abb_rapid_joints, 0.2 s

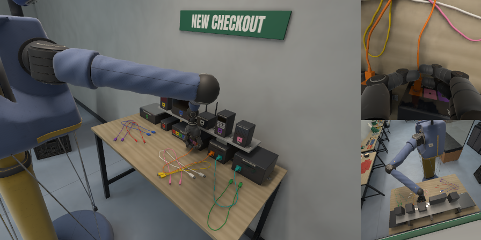R joints 83 51 -109 94 -68 -12 41, 749 -423 37, 3 -10 -99, -4 99 -10, 0, tips 0 -14 159, 15 5 160, -15 13 161. Torso joints 830. Base. Camera -145 -1050 787, 68 58 -45, 67 -74 6
MoveAbsJ [82.9,50.7,-109.0,94.1,-68.4,-12.1,40.6], vmax, fine, tool0;
g_MoveTo 0.1;
Set_thumb [0.0,-13.9,158.7];
Set_index [15.2,4.6,160.2];
Set_middle [-15.2,12.8,160.7];
Set_torso [830.0];
Set_base [0.0,0.0,0.0];

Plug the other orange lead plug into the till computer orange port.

MoveAbsJ [82.8,50.4,-109.0,93.5,-68.3,-12.1,40.3], vmax, fine, tool0;
g_MoveTo 0.0;
Set_thumb [0.0,-10.4,156.8];
Set_index [15.2,1.8,158.1];
Set_middle [-15.2,9.2,159.0];
